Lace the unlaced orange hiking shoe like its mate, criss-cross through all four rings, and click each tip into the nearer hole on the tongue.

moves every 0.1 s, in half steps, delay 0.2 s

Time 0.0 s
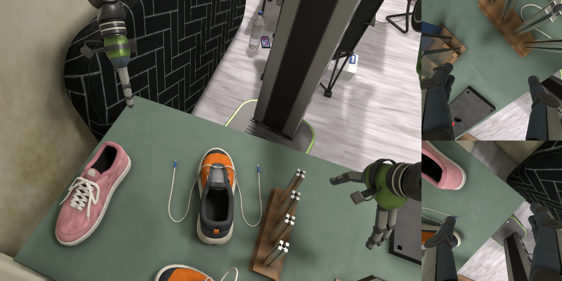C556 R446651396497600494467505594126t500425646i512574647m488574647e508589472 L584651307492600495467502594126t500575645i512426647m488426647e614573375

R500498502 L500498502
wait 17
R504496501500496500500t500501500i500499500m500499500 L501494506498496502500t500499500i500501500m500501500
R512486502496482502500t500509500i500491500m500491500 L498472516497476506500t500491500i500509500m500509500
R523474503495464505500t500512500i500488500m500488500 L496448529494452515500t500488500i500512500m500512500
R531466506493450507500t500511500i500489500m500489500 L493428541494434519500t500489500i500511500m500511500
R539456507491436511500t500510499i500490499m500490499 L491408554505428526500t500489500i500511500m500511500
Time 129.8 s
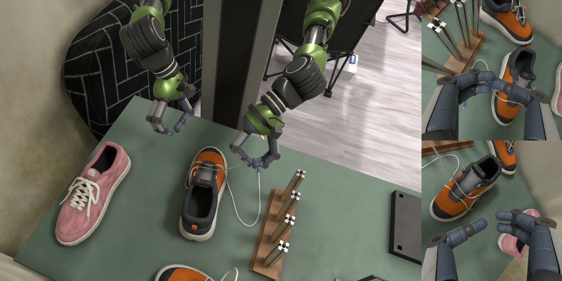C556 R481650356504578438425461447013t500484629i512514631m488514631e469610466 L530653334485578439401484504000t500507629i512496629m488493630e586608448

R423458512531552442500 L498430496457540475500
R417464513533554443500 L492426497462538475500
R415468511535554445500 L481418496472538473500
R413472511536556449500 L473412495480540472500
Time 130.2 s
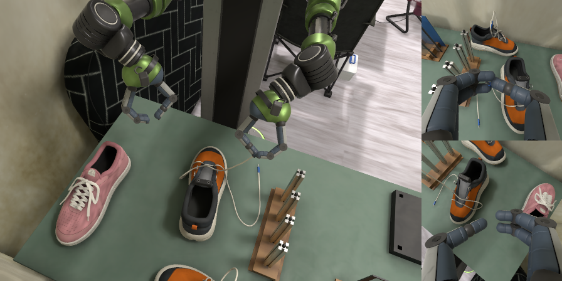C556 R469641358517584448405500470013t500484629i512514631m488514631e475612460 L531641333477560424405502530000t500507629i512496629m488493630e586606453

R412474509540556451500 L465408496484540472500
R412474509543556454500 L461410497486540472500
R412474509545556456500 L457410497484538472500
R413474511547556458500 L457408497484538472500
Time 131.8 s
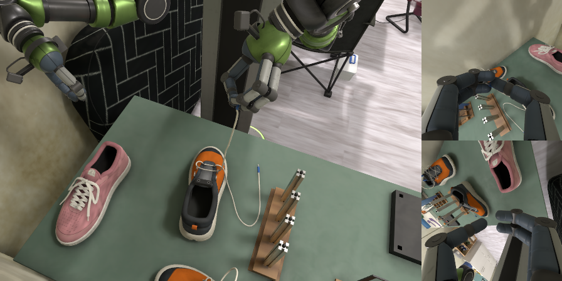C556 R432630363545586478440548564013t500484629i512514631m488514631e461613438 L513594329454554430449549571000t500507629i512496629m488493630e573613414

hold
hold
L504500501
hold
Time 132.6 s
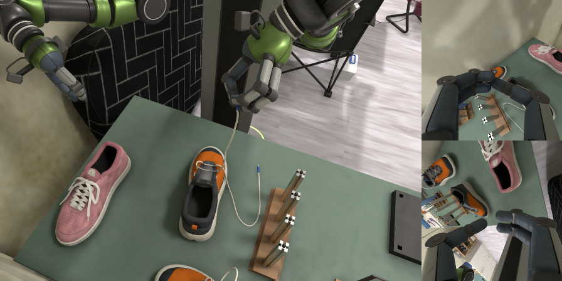C556 R432630363545586478440548564013t500484629i512514631m488514631e461613438 L513594329454554430449549571000t500507629i512496629m488492631e573613415

L458582568493536465500
L457588572491538463500
L455590574491540465500
L457590572489542465500
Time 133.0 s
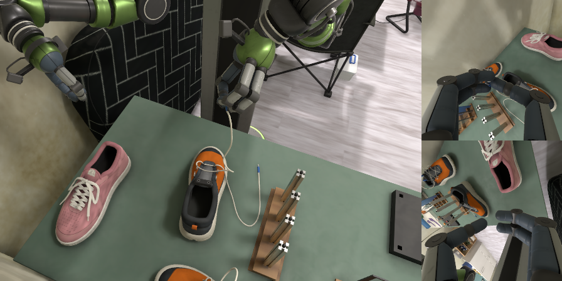C556 R432630363545586478440548564013t500484629i512514631m488514631e461613438 L508604337453559435468557575000t500507629i512496629m488492631e575613418

L457592570492544467500
L458592566492546467500
L461594559492546467500
L466596551492546467500
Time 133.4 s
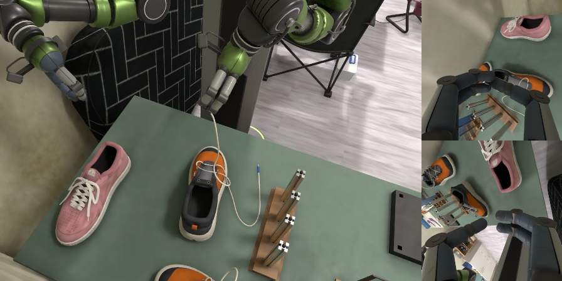C556 R432630363545586478440548564013t500484629i512514631m488514631e461613438 L500620349451566443499565576000t500507629i512496629m488492631e579613423

L471596542491544465500
L474596534491544463500
L477598525491546463500
L480600519493548463500
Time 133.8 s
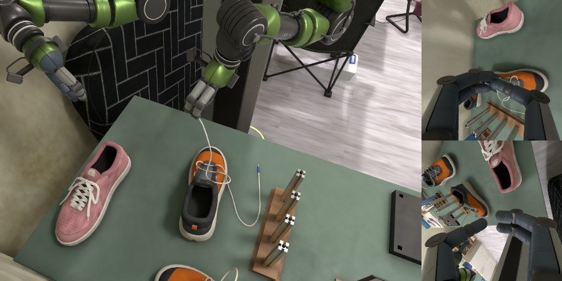C556 R432630363545586478440548564013t500484629i512514631m488514631e461613438 L495635357450572451528566569000t500507629i512496629m488492631e580613423

L484602516495550460500
L484602514497552460500t500497498
L483604512501554460500
L483604512505554459500
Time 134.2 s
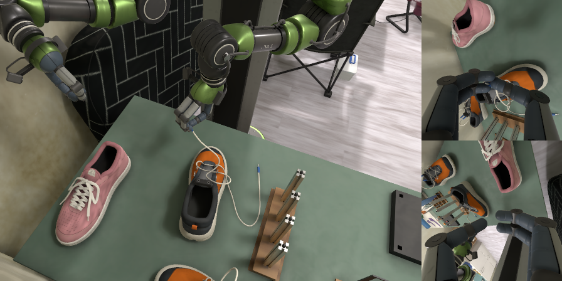C556 R432630363545587478440548564013t500484629i512514631m488514631e461613438 L490655361456582462564558551000t500507629i512496629m488492631e576613419

L481602512509556457500
L481600512513554456500
L477594513515544458500
L476584517515530462500
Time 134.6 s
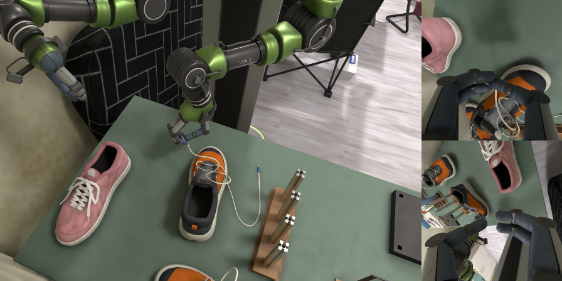C556 R432630363545587478440547564013t500484629i512514631m488514631e461613438 L487673363468592477589537527000t500507629i512496629m488492631e567613414

L475572521513514472500
L475562523508506483500
L479556523503500492500
L482548518
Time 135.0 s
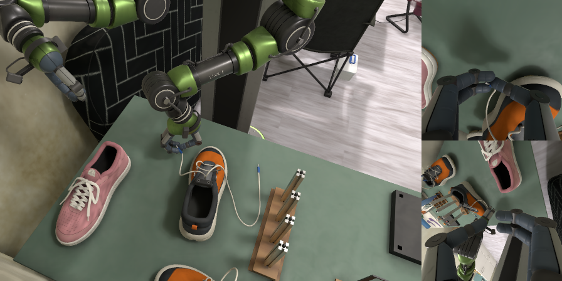C556 R431630363545586478440548564013t500484629i512514631m488514631e461613438 L483688366485598490598516513000t500507629i512496629m488492631e551609407

L491536509
L500524502
L506514499
L506506499
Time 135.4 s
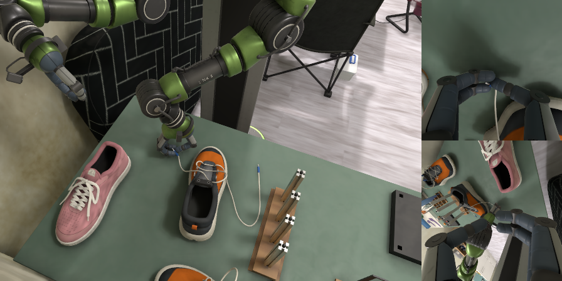C556 R432630363545586478440548564013t500484629i512514631m488514631e461613438 L480696368488599490598513513000t500507629i512496629m488492631e543606404

Lm500506496
hold
hold
Lm500506497
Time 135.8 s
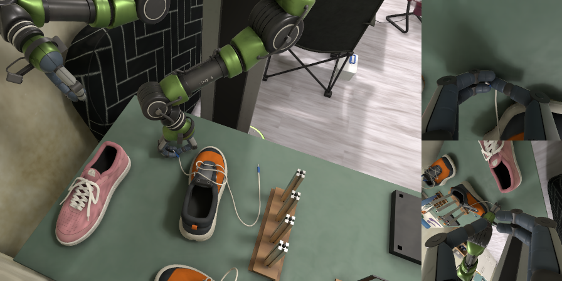C556 R432630363545586478440548564013t500484629i512514631m488514631e461613438 L481697368488599490598514513000t500507629i512496629m488492631e543606404

Lt500498500m500503499
Lt500501500i500499500m500500501
Lt500502500i500498500m500498500
Lt500503499i500497500m500497499
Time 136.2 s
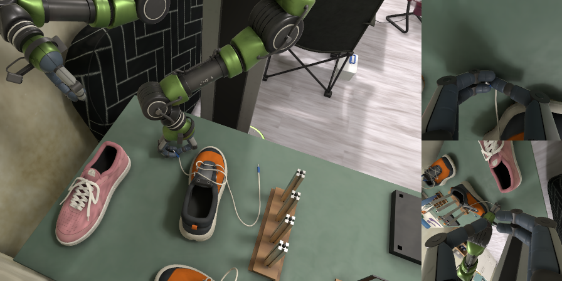C556 R432630363545586478440548564013t500484629i512514631m488514631e461613438 L481697368488599490598514513000t500507629i512496629m488492631e543606404

Lt500504500i500495500m500496499
Lt500509500i500489501m500491499
Lt500509500i500489501m500491500
Lt500507500i500491501m500494500
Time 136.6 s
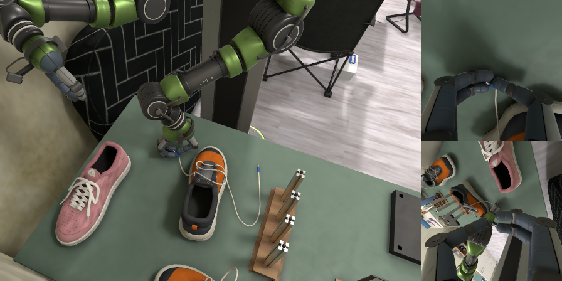C556 R432630363545586478440548564013t500484629i512514631m488514631e461613438 L481697368488599490598514513003t500511629i512493629m488489630e543606404

hold
Lt500503501
hold
hold
L502498502
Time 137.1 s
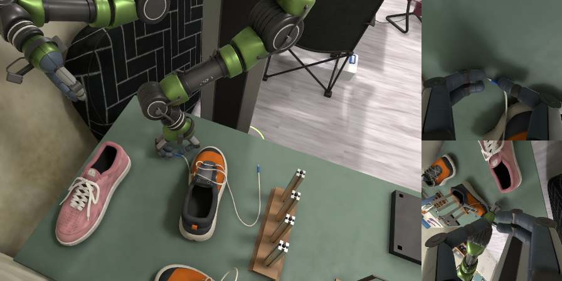C556 R432630363545586478440548564013t500484629i512514631m488514631e461613438 L481697368488599490598514513019t500519629i512482630m488482630e543606404

L502488500t500502501
L504476499500496500500
L506474497504478501500t500500501
L507482495508456501500t500499500
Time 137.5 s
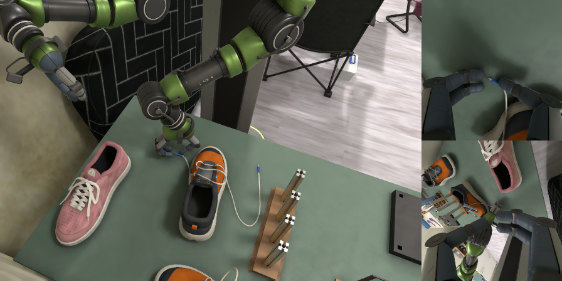C556 R432630363545586478440548564013t500484629i512514631m488514631e461613438 L481696368488599490598513513021t500520630i512482630m488482630e543606404

L509490491512438498500
L509494489514428498500
L511496489514424496500
L511496489514422496500
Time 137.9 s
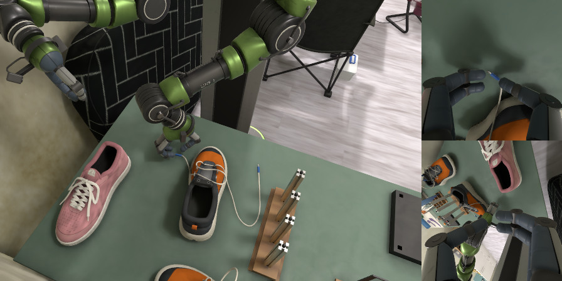C556 R432630363545586478440548564013t500484629i512514631m488514631e461613438 L482693367490599492591512539021t500520630i512482630m488482630e543606403

L511496491511422495500
L513496490511422495500
L513496488509424495500
L513496490507428495500
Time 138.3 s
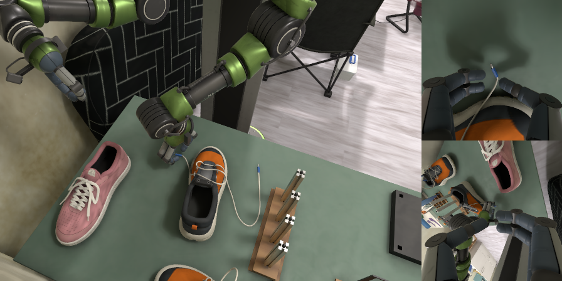C556 R432630363545586478440548564013t500484629i512514631m488514631e461613438 L483693365496600496565506576020t500520630i512482630m488482630e542605398

L509496493505450495500
L506498497504472498500
hold
L502500502500498500500
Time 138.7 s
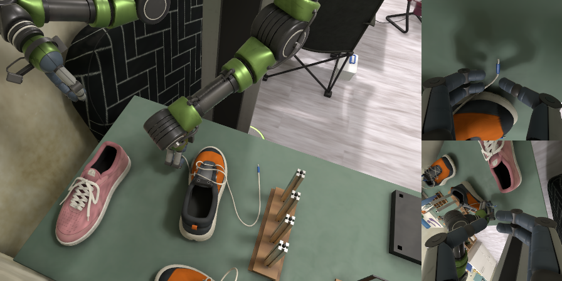C556 R432630363545586478440548564013t500484629i512514631m488514631e461613438 L485693363500600499532501595020t500520630i512482630m488482630e544605395

L502498502
hold
L503502506500492500500t500503499i500496500m500496500
L506510513500476500500t500503499
L506516517500468502500t500503500
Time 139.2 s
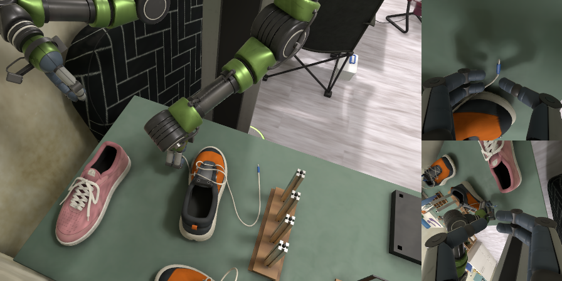C556 R432630363545586478440548564013t500484629i512514631m488514631e461613438 L485693363500600500530500595020t500520630i512482630m488482630e544605395

L508520519500468502500
L506520513500476502500
L505518507
L502516504498494500500
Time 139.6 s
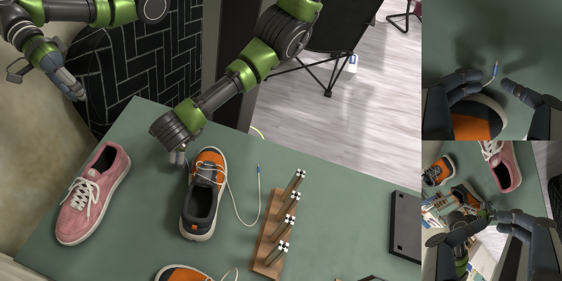C556 R432630363545586478440548564013t500484629i512514631m488514631e461613438 L486695366500600500515500599027t500523629i512479630m488478630e546606397

hold
hold
hold
Lt500498500i500502500m500502500
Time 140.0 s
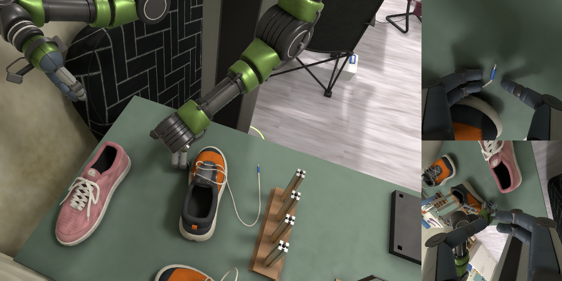C556 R432630363545586478440548564013t500484629i512514631m488514631e461613438 L486698366500600499509501600027t500523629i512478630m488478630e547606397

Lt500496500i500505500m500505500
hold
Lt500496500i500505500m500505500
Lt500496501i500505500m500505500
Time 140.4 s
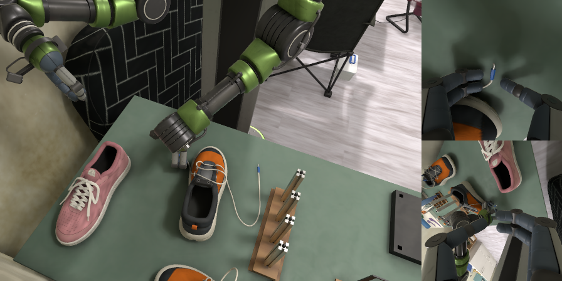C556 R432630363545586478440548564013t500484629i512514631m488514631e461613438 L486698366500600499509501600024t500521629i512480630m488479630e547606397

Lt500496501i500505500m500505500
Lt500496501i500505500m500505500
Lt500496500i500505500m500505500
Lt500496500i500505500m500505500
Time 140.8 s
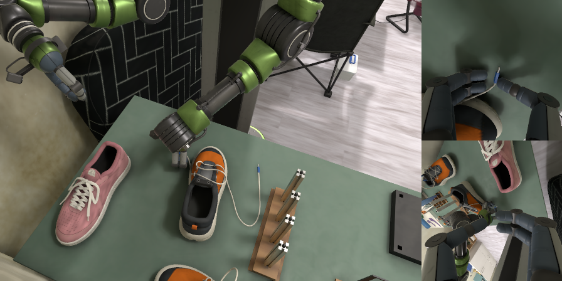C556 R432630363545586478440548564013t500484629i512514631m488514631e461613438 L486698366500600499509501600013t500516629i512486630m488485630e547606397

Lt500496500i500505500m500505500
Lt500496501i500505500m500505500
Lt500496501i500505500m500505500
Lt500501501i500502500m500505500
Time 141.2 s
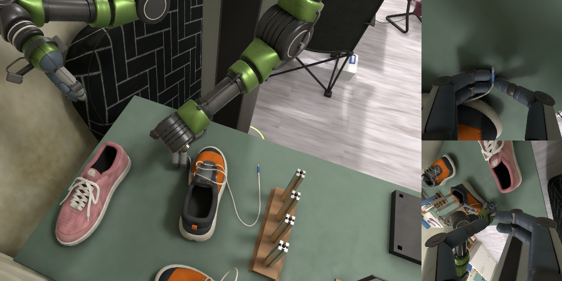C556 R432630363545586478440548564013t500484629i512514631m488514631e461613438 L486698366500600499509501600003t500511629i512491630m488491631e547606397

Li500499500m500505500
Lm500506499
Lt500498499i500502499m500501499
Lt500495498i500504498m500501498
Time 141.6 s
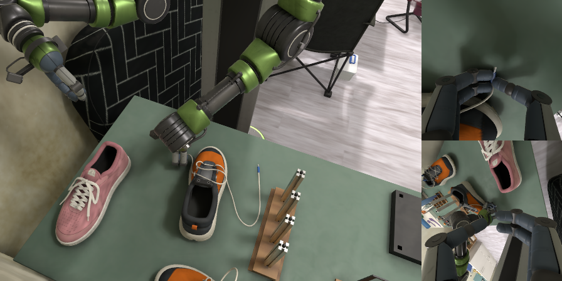C556 R432630363545586478440548564013t500484629i512514631m488514631e461613438 L486698366500600499509501600000t500510629i512494631m488495631e547606397

hold
hold
L502492502
L502482502
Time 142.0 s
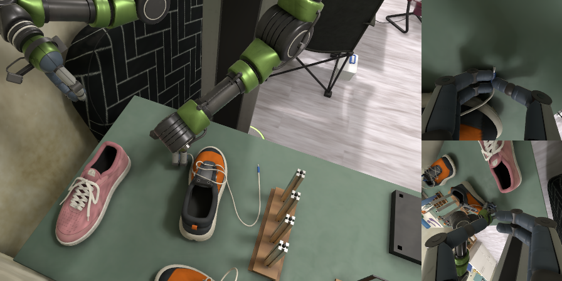C556 R432630363545586478440548564013t500484629i512514631m488514631e461613438 L486698366500600499509501600000t500509629i512494631m488496631e547606397

L502474502
L502474502i500504498m500503498
L502480502
hold
